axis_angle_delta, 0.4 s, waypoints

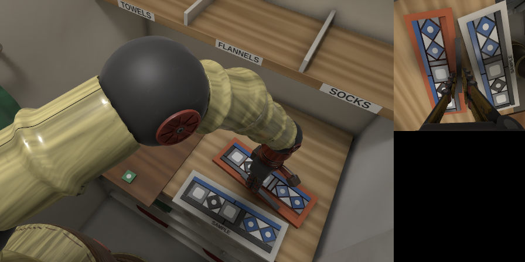R 588 -297 63, 0 1 -100, -96 29 1, 14. Base. Camera 193 -290 845, 49 27 -83, 52 -85 3

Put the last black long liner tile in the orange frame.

position: 0.9 -6.3 -0.7; rotation: -0.06 -0.04 1.00 5.1; gripper: 1.0
base: 0.0 0.0 0.0
